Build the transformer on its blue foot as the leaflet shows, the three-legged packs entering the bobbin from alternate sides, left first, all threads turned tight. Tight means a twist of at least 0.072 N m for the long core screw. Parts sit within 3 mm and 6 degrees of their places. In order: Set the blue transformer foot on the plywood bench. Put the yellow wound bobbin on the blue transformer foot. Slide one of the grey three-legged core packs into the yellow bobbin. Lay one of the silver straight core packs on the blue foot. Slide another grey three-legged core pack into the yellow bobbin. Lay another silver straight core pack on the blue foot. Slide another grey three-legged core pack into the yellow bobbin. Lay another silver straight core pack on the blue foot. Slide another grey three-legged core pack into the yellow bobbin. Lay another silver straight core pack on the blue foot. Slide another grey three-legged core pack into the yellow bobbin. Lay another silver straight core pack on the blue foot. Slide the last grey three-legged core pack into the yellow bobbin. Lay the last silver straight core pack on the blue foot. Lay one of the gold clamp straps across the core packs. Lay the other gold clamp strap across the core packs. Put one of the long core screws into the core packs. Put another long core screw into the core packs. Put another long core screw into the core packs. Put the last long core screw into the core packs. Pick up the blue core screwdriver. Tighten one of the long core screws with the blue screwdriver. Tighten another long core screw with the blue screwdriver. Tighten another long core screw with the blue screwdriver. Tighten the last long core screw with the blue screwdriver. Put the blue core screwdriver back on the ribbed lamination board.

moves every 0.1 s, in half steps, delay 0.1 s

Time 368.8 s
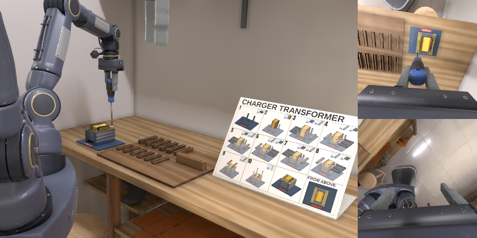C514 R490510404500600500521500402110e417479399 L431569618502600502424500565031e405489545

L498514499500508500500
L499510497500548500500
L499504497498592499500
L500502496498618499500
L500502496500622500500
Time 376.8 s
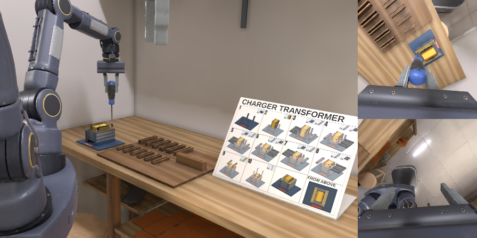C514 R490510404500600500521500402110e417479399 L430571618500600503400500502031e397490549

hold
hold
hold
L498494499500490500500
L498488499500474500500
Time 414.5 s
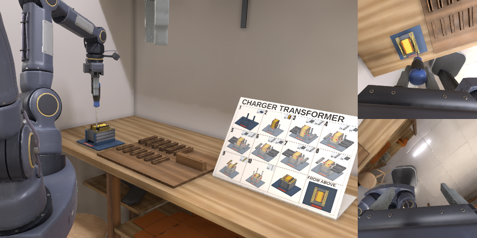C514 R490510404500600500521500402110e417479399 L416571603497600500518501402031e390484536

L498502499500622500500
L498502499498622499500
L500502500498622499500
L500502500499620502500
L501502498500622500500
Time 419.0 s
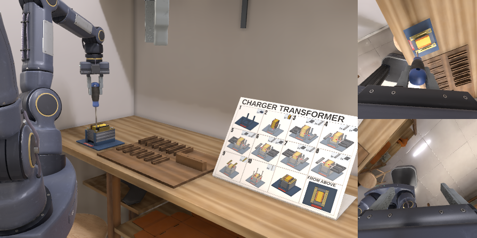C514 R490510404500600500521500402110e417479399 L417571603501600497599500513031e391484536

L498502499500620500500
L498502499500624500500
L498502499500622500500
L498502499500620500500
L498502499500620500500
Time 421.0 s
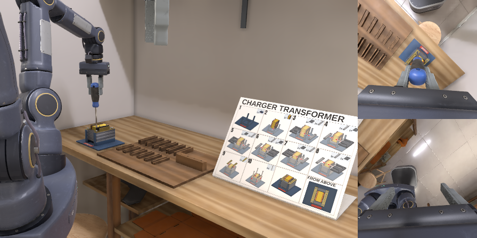C514 R490510404500600500521500402110e417479399 L417570604500600504400500506031e389484534

L497488496500438500500
L497494496500404500500
L497498496500386500500
L496498498500384500500
L496498498499384502500
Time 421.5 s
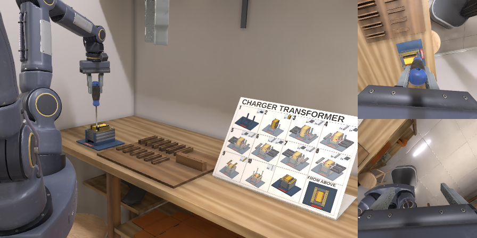C514 R490510404500600500521500402110e417479399 L417569603498600503428500430031e389484534

L496498498500386500500
L497498496500386500500
L497498496500384500500
L499498497500384500500
L500498496500382500500
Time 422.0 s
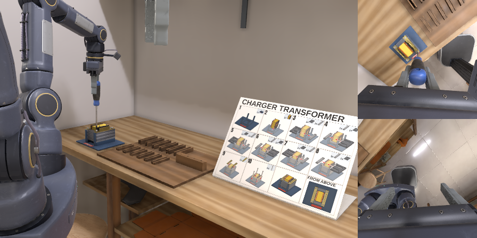C514 R490510404500600500521500402110e417479399 L416569603496600499526500403031e390484535

L500498496500384500500
L500498496500384500500
L501498498500382500500
L501498498501384498500
L501498498501382498500
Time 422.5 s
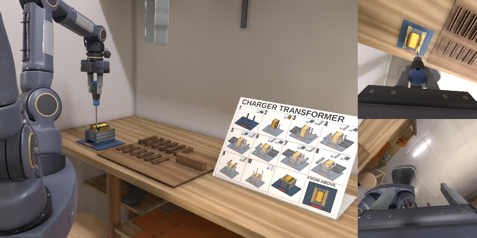C514 R490510404500600500521500402110e417479399 L417569603499600497597500476031e391484536

L499498497500386500500
L501498498500386500500
L500498500500384500500
L500498500500384500500
L500498500501382498500
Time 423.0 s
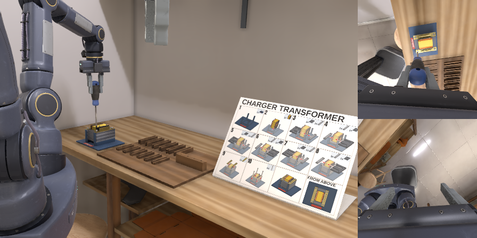C514 R490510404500600500521500402110e417479399 L417569603502600497569500572031e390484535

L500498500501382498500
L498500499500392500500
L498506499500432500500
L500512500500484500500
L499508497500544500500
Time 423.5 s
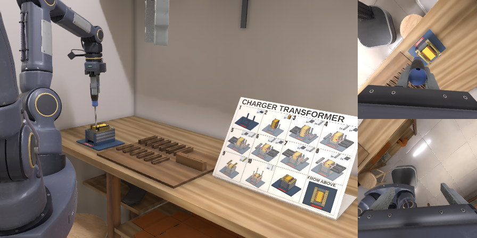C514 R490510404500600500521500402110e417479399 L417571603504600500504500600031e390484535

L497502496500592500500
L497502496500616500500
L497502496500620500500
L497502496500622500500
L497502496500620500500
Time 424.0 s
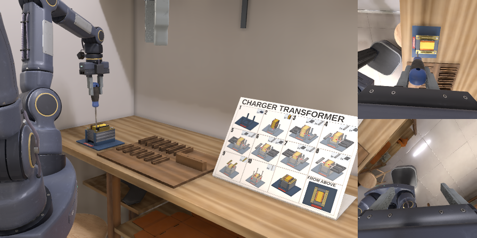C514 R490510404500600500521500402110e417479399 L417571603502600498584500554031e390484536

L496502498500620500500
L496502498500620500500
L498502499500622500500
L498502499500620500500
L498502499500620500500
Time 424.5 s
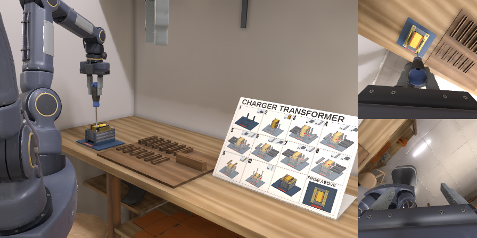C514 R490510404500600500521500402110e417479399 L417571603498600497587500450031e391484536

L498502499500618500500
L498502499500622500500
L498502499500620500500
L498502499500622500500
L500502500498622499500
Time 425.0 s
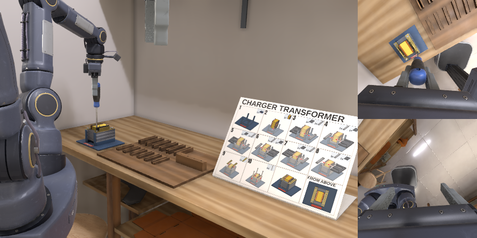C514 R490510404500600500521500402110e417479399 L416571603497600501496501400031e390484535

L500502500497620501500
L500502500499622502500
L501502498500622500500
L499502497500620500500
L501502498500620500500
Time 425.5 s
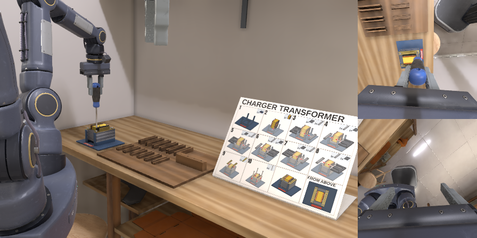C514 R490510404500600500521500402110e417479399 L417571604498600504410500457031e389484534

L501502498497612501500
L501502498497570501500
L499502497500528500500
hold
hold
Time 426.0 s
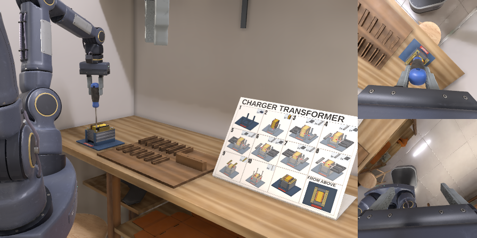C514 R490510403500600500521500402110e417479399 L417571604500600504400500509031e389484534

L498494499498490499500
L496488498498472499500
L496488498500436500500
L496494498500404500500
L497498496500388500500
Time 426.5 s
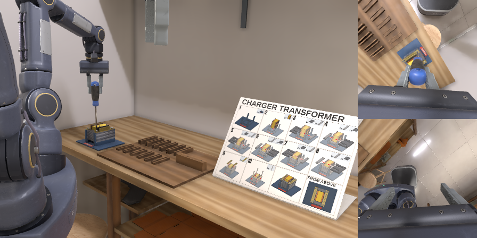C514 R490510404500600500521500402110e417479399 L417569604499600503406500466031e389484534

L497498496500384500500
L497498496500384500500
L499498497500384500500
L499498497498386499500
L499498497498384499500
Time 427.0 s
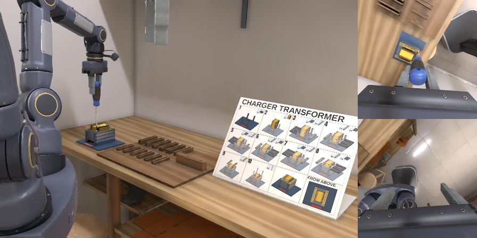C514 R490510404500600500521500402110e417479399 L417569603497600500483500401031e390484535

L497498496500382500500
L497498496500382500500
L500498496500384500500
L500498496500382500500
L501498498500386500500
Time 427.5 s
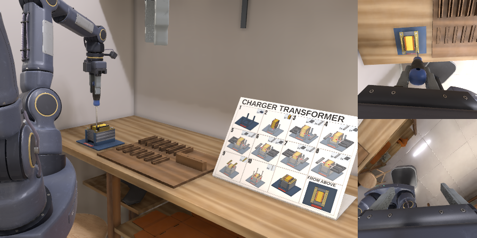C514 R490510404500600500521500402110e417479399 L417569603498600497578500438031e391484536

L501498498500386500500
L501498498500384500500
L501498498500382500500
L501498498501384498500
L501498498501384498500
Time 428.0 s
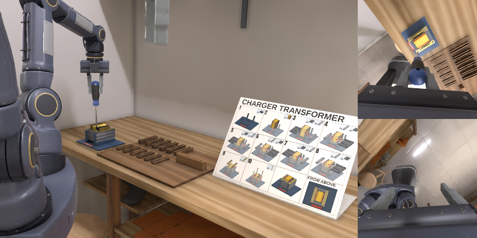C514 R490510404500600500521500402110e417479399 L417569603501600497592500538031e390484536

L498498499500386500500
L500498500500382500500
L500498500500382500500
L500498500500390500500
L497506501500430500500
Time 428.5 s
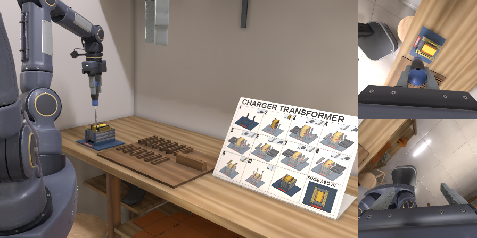C514 R490510404500600500521500402110e417479399 L418569603503600499513500599031e389484535

L498512499501484498500
L499510497500544500500
L497502496500590500500
L497502496500616500500
L497502496500620500500
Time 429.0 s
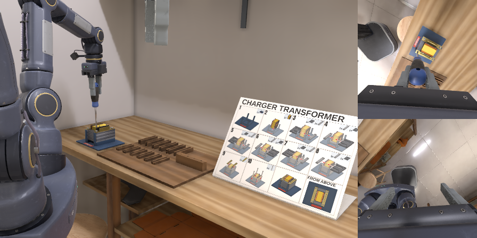C514 R490510404500600500521500402110e417479399 L417571603503600498553500584031e390484535

L497502496500622500500
L497502496500622500500
L496502498500618500500
L498502499500618500500
L498502499500622500500
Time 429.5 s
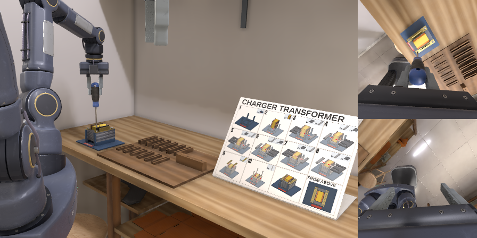C514 R490510404500600500521500402110e417479399 L417571603500600497600500492031e391484536

L498502499500620500500
L498502499500622500500
L498502499500622500500
L498502499500620500500
L498502499500622500500
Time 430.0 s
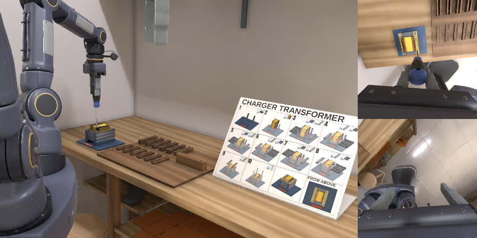C514 R490510404500600500521500402110e417479399 L416571603497600499540500408031e391484536

L500502500500622500500
L500502500500620500500
L500502500499622502500
L500502500498620499500
L500502500498622499500
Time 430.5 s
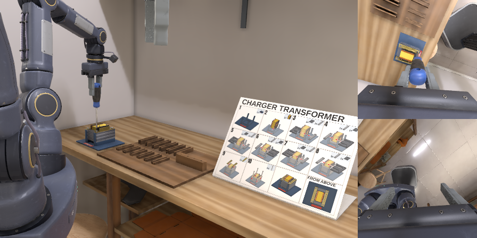C514 R490510404500600500521500402110e417479399 L417571604497600502437500422031e390484535

L501502498500622500500
L502502496500622500500
L501502498500612500500
L499502497498572499500
L499502497499528502500
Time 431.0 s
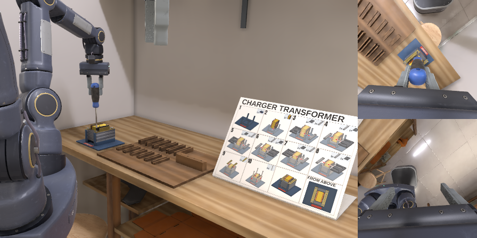C514 R490510404500600500521500402110e417479399 L417571604500600504400500506031e389484534

L499502497499506502500
hold
L496502498498498499500
L496494498498490499500
L497488496500474500500
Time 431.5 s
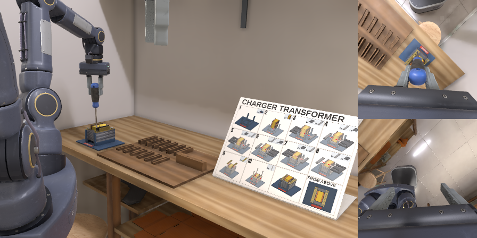C514 R490510404500600500521500402110e417479399 L417571604501600504400500506031e389484534

L499488497499438502500
L498494499500404500500
L496498498500386500500
L496498495500384500500
L497498496500384500500
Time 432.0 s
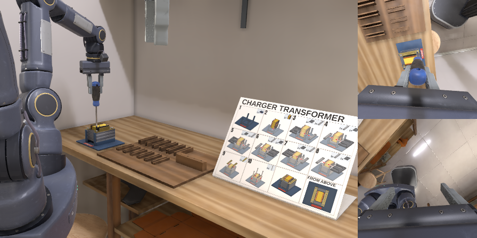C514 R490510404500600500521500402110e417479399 L417570603497600502428500431031e389484534

L499498497500382500500
L497498496500384500500
L497498496500386500500
L497498496500384500500
L499498497500384500500
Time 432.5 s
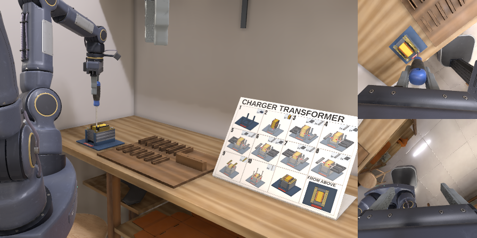C514 R490510404500600500521500402110e417479399 L416570603496600499526500403031e390484535

L500498496500384500500
L502498496500382500500
L501498498501386498500
L501498498501384498500
L499498497500384500500
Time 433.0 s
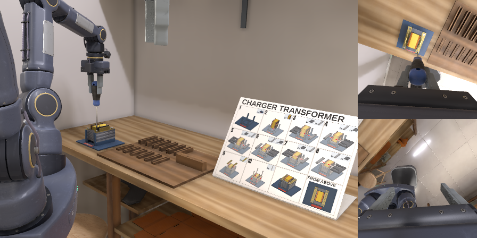C514 R490510404500600500521500402110e417479399 L417569603499600497597500475031e391484536

L499498497500384500500
L501498498500384500500
L501498498501384498500
L500498500501384498500
L500498500500386500500
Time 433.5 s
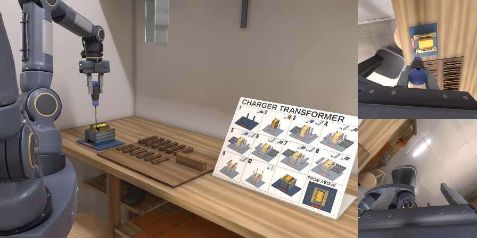C514 R490510404500600500521500402110e417479399 L417570603503600498568500573031e390484535

L500498500500384500500
L500500500500394500500
L500506500501432498500
L498512499500482500500
L496510498500544500500
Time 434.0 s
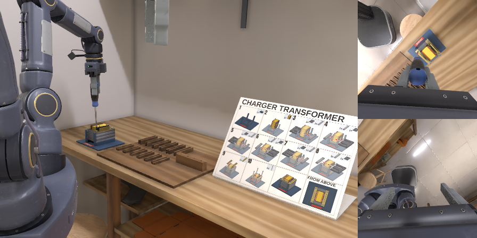C514 R490510404500600500521500402110e417479399 L418571603504600500505500600031e390484535

L497502496500590500500
L497502496500614500500
L497502496500620500500
L497502496500622500500
L497502496500622500500
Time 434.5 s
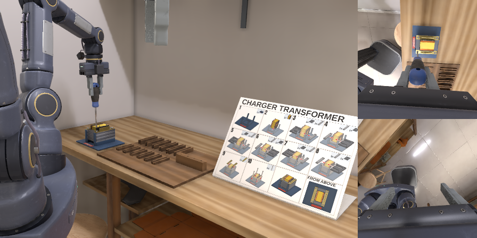C514 R490510404500600500521500402110e417479399 L417571603502600497584500554031e391484536

L496502498500620500500
L496502498500622500500
L498502499500622500500
L498502499500620500500
L498502499500620500500
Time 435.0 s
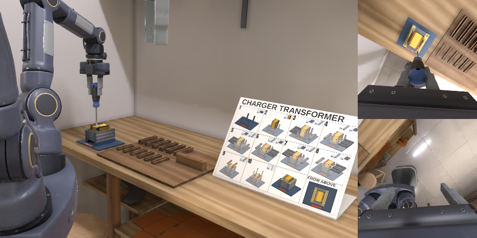C514 R490510404500600500521500402110e417479399 L417571603498600497587500451031e391484536

L498502499500622500500
L498502499500622500500
L498502499498622499500
L500502500498620499500
L500502500500620500500
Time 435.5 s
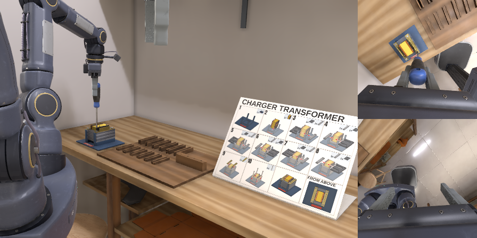C514 R490510404500600500521500402110e417479399 L416571603497600500496500400031e390484536

L500502500500620500500
L500502500498622499500
L500502500498622499500
L501502498500622500500
L502502496500620500500
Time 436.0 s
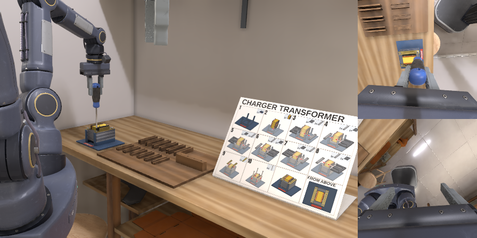C514 R490510404500600500521500402110e417479399 L417571604498600503410500456031e389484535

L501502498500614500500
L499502497498574499500
L499502497500528500500
hold
hold
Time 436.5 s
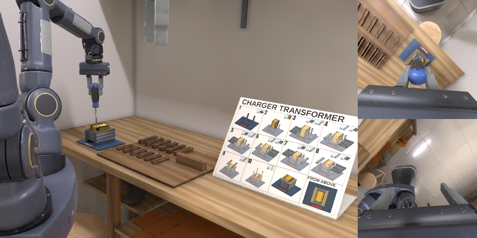C514 R490510404500600500521500402110e417479399 L417571604500600504400500509031e389484534

L498494499497490501500
L498488499497474501500
L497488496498438499500
L497494496500404500500
L497498496500386500500
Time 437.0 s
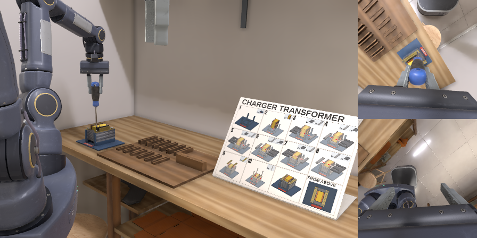C514 R490510404500600500521500402110e417479399 L417570603499600503406500466031e389484534

L496498498500384500500
L496498498500386500500
L497498496500384500500
L497498496500384500500
L497498496500382500500
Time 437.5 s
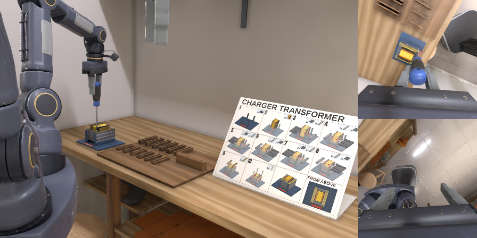C514 R490510404500600500521500402110e417479399 L416570603497600500484500401031e390484535

L499498497500386500500
L499498497500386500500
L500498496500384500500
L500498496500382500500
L499498497500382500500
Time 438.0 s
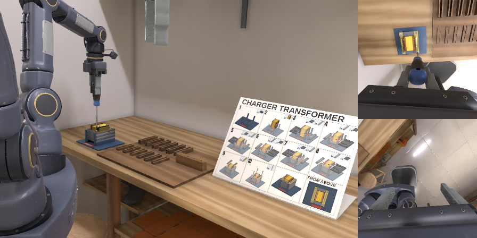C514 R490510404500600500521500402110e417479399 L417570603498600498578500438031e391484536

L501498498498384499500
L501498498498384499500
L501498498500382500500
L501498498502384501500
L501498498500382500500
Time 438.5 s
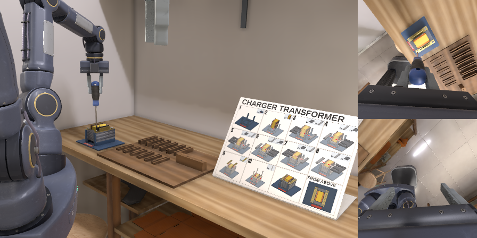C514 R490510404500600500521500402110e417479399 L417570603501600497593500537031e391484536

L500498500501382498500
L500498500501382498500
L500498500500384500500
L500498500500392500500
L498506499500432500500
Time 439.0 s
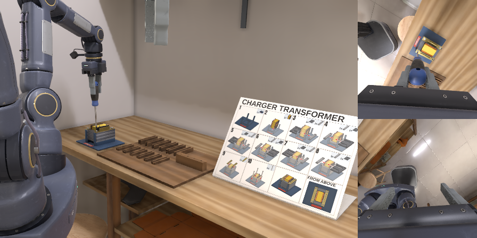C514 R490510404500600500521500402110e417479399 L418570603503600499513500599031e389484535

L498512499500482500500
L498510499500542500500
L497504496500588500500
L497502496500612500500
L497502496500616500500
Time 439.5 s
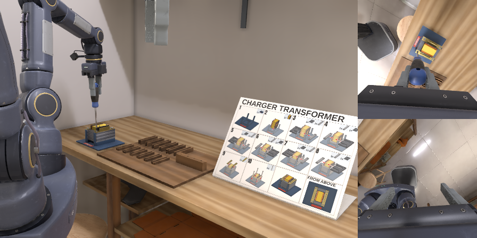C514 R490510403500600500521500402110e417479399 L417571603503600498552500585031e390484535

L497502496500616500500
L496502498500616500500
L496502498500620500500
L496502498500616500500
L496502498500618500500
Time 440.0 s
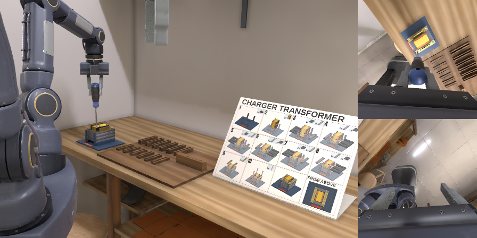C514 R490510404500600500521500402110e417479399 L417571603500600497600500497031e391484536

L498502499500618500500
L498502499500618500500
L498502499500618500500
L498502499500616500500
L498502499500618500500
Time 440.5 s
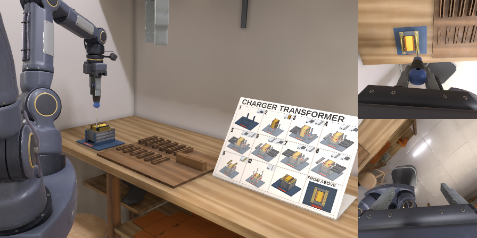C514 R490510404500600500521500402110e417479399 L416571603497600499547500412031e391484536

L498502499498620499500
L500502500498616499500
L500502500498616499500
L500502500500618500500
L501502498500618500500
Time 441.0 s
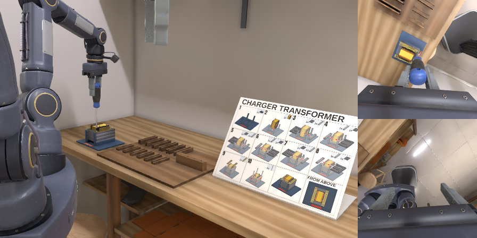C514 R490510404500600500521500402110e417479399 L416571604497600502447500415031e390484535

L501502498500616500500
L501502498498604499500
L501502498497588501500
L499502497497556501500
hold
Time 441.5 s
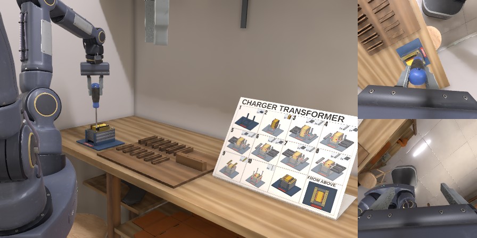C514 R490510404500600500521500402110e417479399 L417571604499600504402500479031e389484534

hold
L499502497500504500500
hold
L499502497
L499500497497500501500
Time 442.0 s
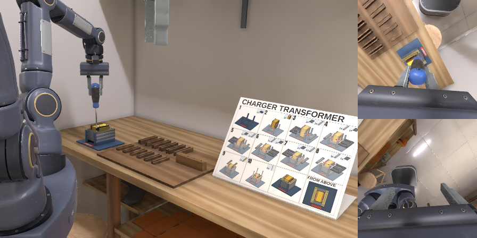C514 R490510404500600500521500402110e417479399 L417571604499600504402500481031e389484534

L499494497498492499500
L497488496498476499500
L497486496500444500500
L499492497500414500500
L497498496500396500500
